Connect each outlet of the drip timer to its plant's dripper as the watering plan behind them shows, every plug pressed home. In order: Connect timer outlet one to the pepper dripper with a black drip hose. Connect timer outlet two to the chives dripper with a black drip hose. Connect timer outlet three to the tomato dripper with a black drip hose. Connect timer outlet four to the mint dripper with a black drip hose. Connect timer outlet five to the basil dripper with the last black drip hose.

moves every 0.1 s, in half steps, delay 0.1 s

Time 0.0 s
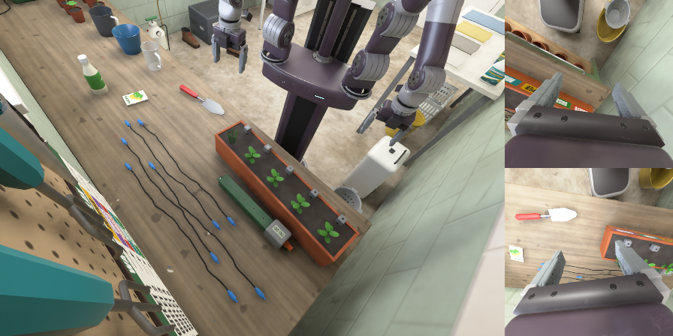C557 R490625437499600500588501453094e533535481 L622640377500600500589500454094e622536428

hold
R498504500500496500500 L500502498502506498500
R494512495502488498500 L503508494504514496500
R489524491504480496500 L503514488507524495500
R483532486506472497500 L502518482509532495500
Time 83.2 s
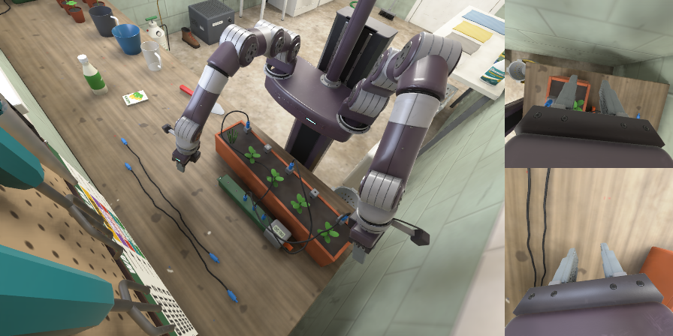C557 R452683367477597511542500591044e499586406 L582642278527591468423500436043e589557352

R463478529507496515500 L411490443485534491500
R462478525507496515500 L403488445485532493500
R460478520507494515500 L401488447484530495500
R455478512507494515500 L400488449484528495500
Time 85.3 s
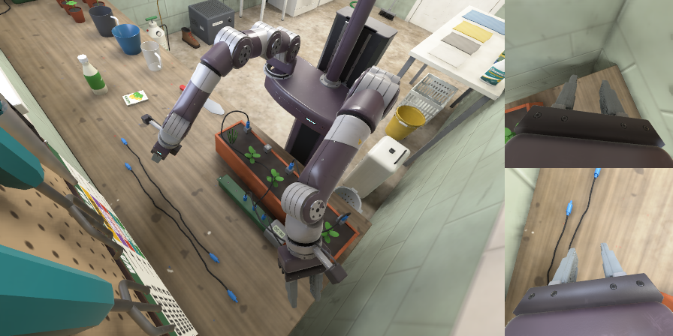C557 R431676370455588516533500594044e496590407 L542637254515577438403500476043e571574345

R502530502e498534498 L502530502e496536496
R500536502e498542500 L500536502e498546498
R500532502e500538500 L500532502e498540498
R502518504e500524500 L502516502e498524498
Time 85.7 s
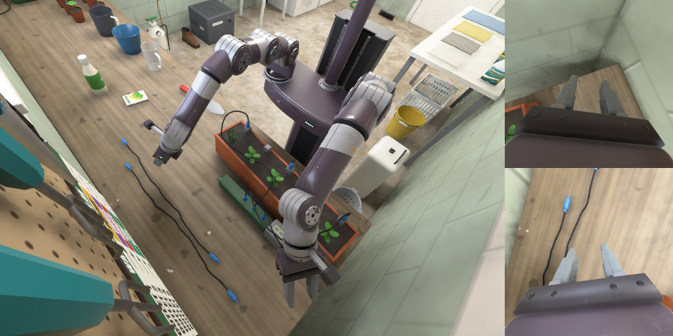C557 R431684370455588516533500594044e495597407 L542645254515577438403500476043e571581345

hold
L502496504
hold
hold
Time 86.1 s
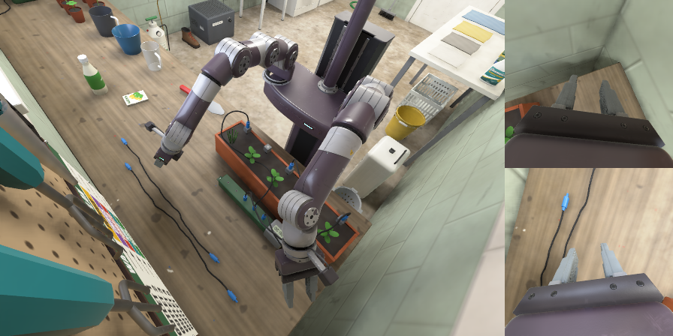C557 R431684370455588516533500594044e495597407 L542645254515577438403500476043e571581345

hold
B500495500
B500482499
L499496506500500500500 B500467498
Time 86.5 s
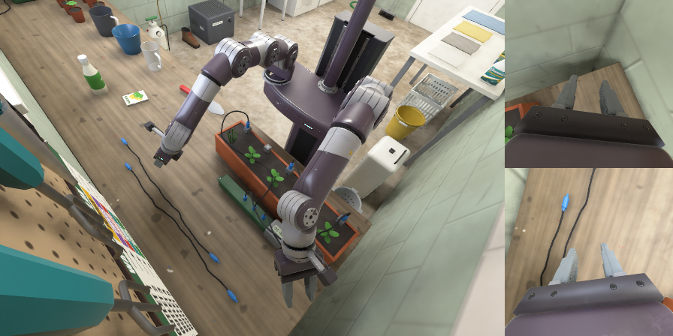C557 R430684371455588516533500594044e493597409 L541646255515577438403499476043e569582347

B500454498
B500445497
B500442497
B500445497
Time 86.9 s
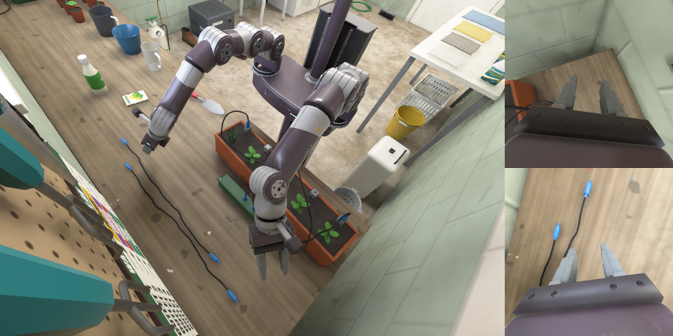C557 R412685390455588516534500594044e477597425 L522645272515577438403500477043e552581362

B501454498
B501466499
B500481499
hold
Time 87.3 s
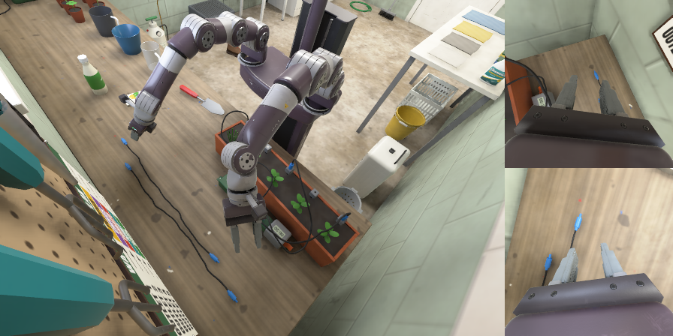C557 R401685401456588516534500594044e467597436 L510645283515577438403500477043e542582373

hold
hold
L500498504
hold
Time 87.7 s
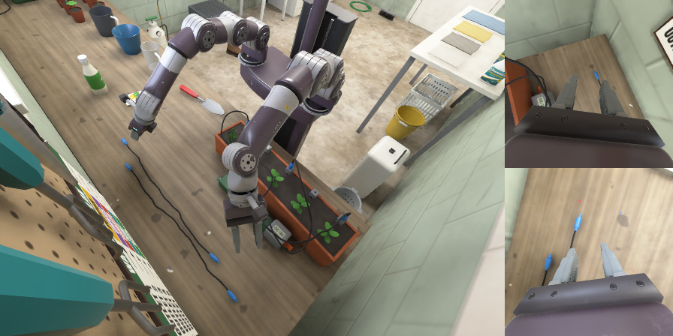C557 R402684400455588517534500594044e467597436 L512645282514577438403500477043e542582373

hold
hold
hold
R492500503501498506500 L476504498496502500500
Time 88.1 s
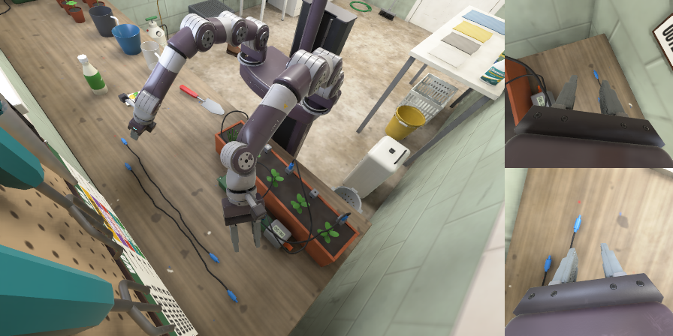C557 R402684400455588516534500594044e467597436 L511645283514577438403500477043e541581373

R481504506505496513500 L446512495492506497500
R471506505506494519500 L422530493488508497500
R466506503506492521500 L414546492484508499500
R462504500506492523500 L420566495482506498500
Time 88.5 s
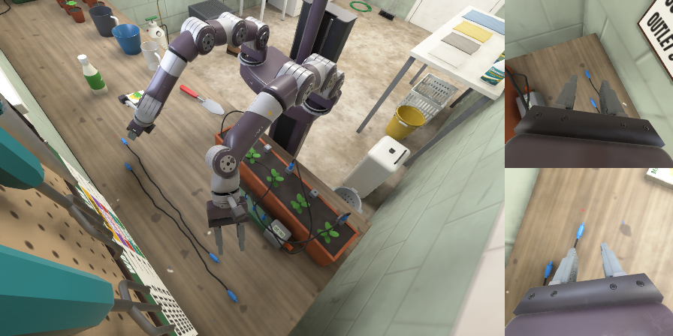C557 R396686401445581518530500595044e467601435 L497651281513572432402500481043e533593371

R462504498506492525500 L436580500482506498500
R462504498506492527500 L455592504482504498500
R460502498506492527500 L475600510484504499500
R460506500506494527500 L493604515484502499500
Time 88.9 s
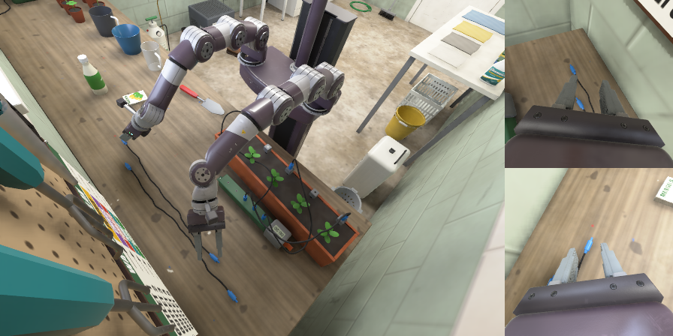C557 R388687400431570518525500597044e466607434 L486670281513564424401500484043e525611372

R462510500506494527500 L506600517486502499500
R472516501504494520500 L513586515490502499500
R484518502503496514500 L513564511494500499500
R492512503 L509536509
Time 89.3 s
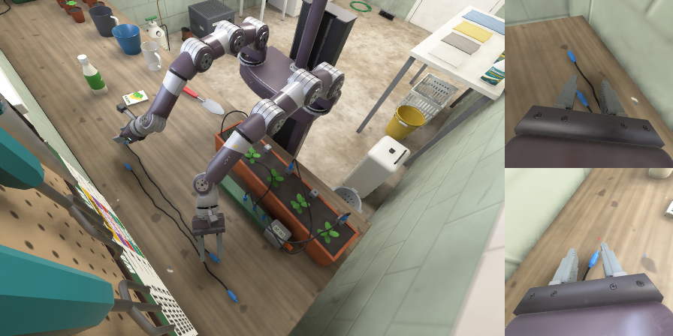C557 R381691400421559518522500598044e465616433 L488688283513558419401500484043e524623373

R498506502500500504500 L505516507
hold
L504498502
hold
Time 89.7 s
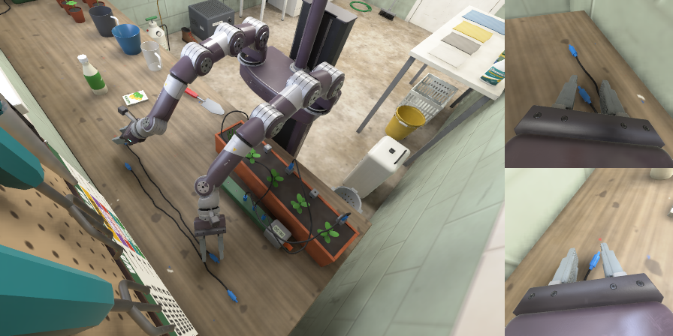C557 R381692400420557518522500598044e464618433 L488691283513558419401500484043e524625373

hold
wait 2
R504496504
L504496504
hold
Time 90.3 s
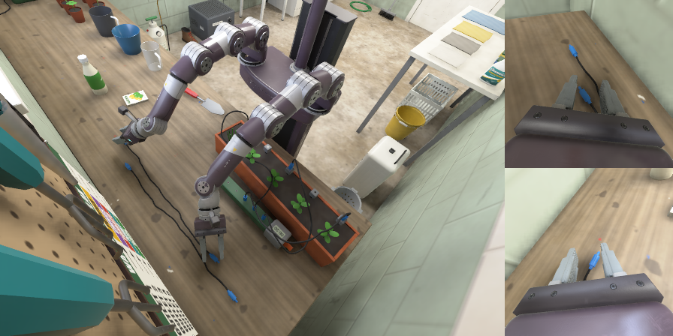C557 R381692400420558518522500598044e465617433 L488691283513558419401500484043e524624373

hold
L502496502
hold
R508504497 L502506504
R519516488 L501522506
R522526482 L501530506
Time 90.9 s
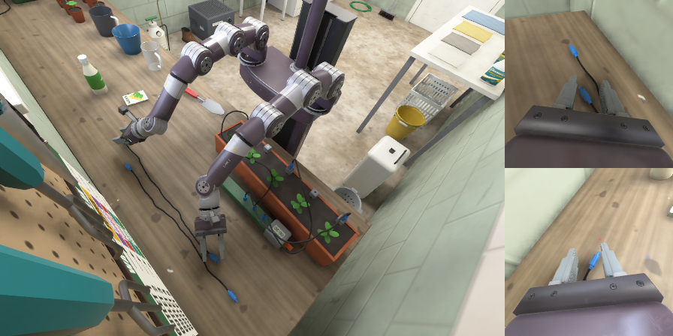C557 R382692400420557518522500598044e465619432 L488692284513558419401500484043e524626373

R517530488 L502528504
R510528497 L502524504
R504522500 L502520504
R502514502 L502512504
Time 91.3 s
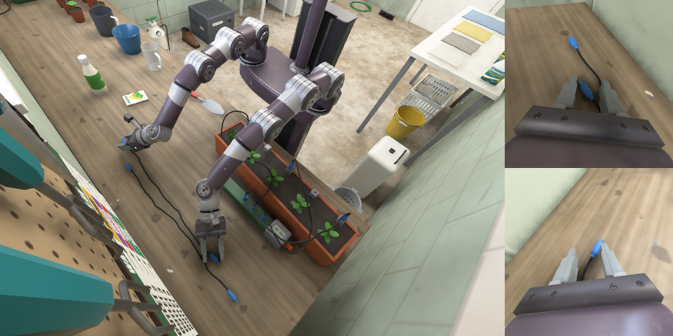C557 R385699397420557518522500598044e467626431 L488698284513558419401500484043e524632373

R502508502
hold
hold
hold
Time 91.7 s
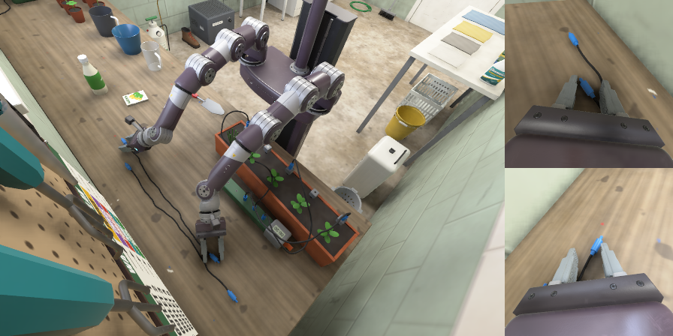C557 R385700397420557518522500598044e467627431 L488699284513557419401500484043e524633373

L504500502500500500460
L504498502500500500460
L504498502500500500471
hold
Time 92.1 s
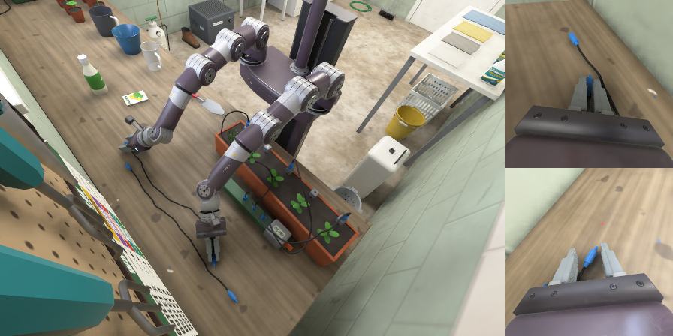C557 R385700397420557518522500598044e467627431 L488699284513557419401500484013e524632373

hold
hold
hold
R506502497
R511500491500500500460 L500496504
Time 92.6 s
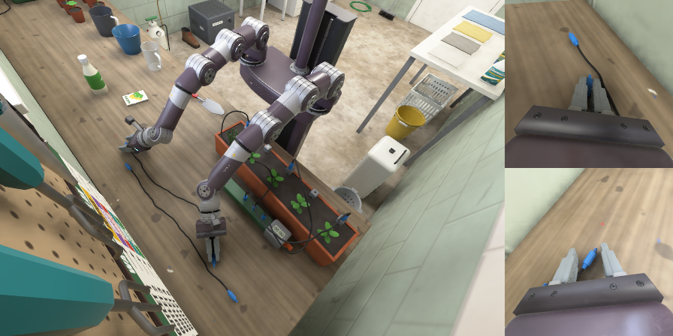C557 R385700397420557518522500598044e467627431 L488699284513557419401500484013e524632373

R511498491500500500460 L491496513
R506498497500500500473 L484494521
R502496502 L488494517
hold
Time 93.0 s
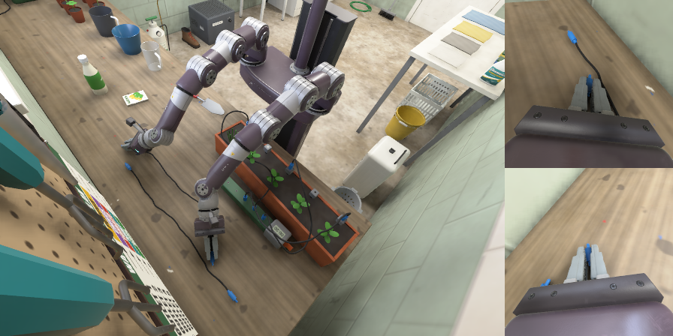C557 R386700395420557518522500598013e468627430 L486699287513557419401500484013e523632375

L502496504
hold
hold
R508478503 L499470506
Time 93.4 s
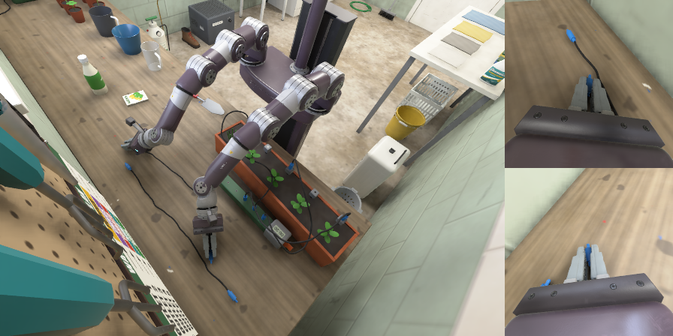C557 R386700395420557518522500598013e468627430 L486699287513557419401500484013e523632375

R516456501498500496500 L495438510502500500500
R529446507497502490500 L497408514506498501500
R541452516497504486500 L501394516508498501500
R548462523496508480500 L504386516510498501500
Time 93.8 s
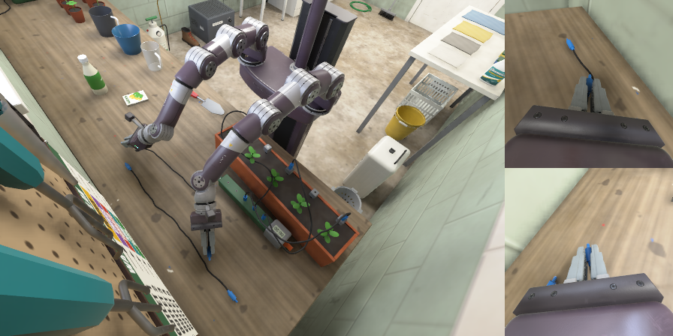C557 R390692396423561517522501598013e469613431 L484685289513559420401499484013e523615376

R554474525494510475500 L509386515510498501500
R560482528493512471500 L515386515512500501500
R566486528493514467500 L520388518512500501500
R570490527491516465500 L526394523512500501500
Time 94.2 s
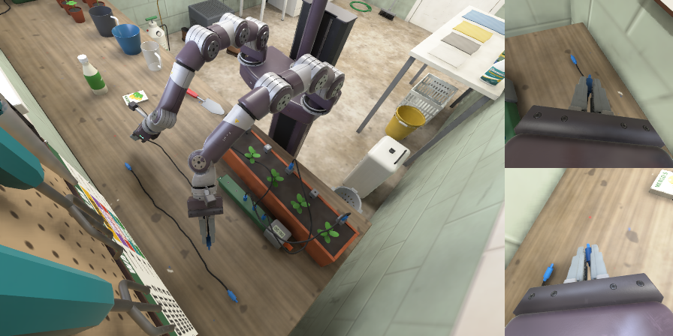C557 R401687401436574519529501596013e471598434 L486662292512565425401499484012e527594379

R570492523489518465500 L528402525512500501500
R567492516487518465500 L532414527512500501500
R565492510487520465500 L534426527512500501500
R564490504485522466500 L535436531510500501500
